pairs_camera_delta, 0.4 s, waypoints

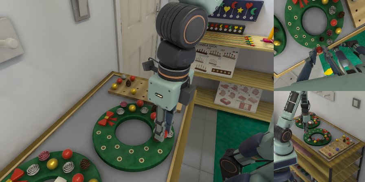R 74 109 450, -1 80 60, 63 -46 62, 25. Base. Camera 471, 1 -81 -59

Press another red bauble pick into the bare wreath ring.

position x=-2 y=+5 z=-8 rotation rx=-0.5 ry=+0.7 rz=+0.7 grip=-10 | base forward=+0 left=+0 turn_left=+0.0
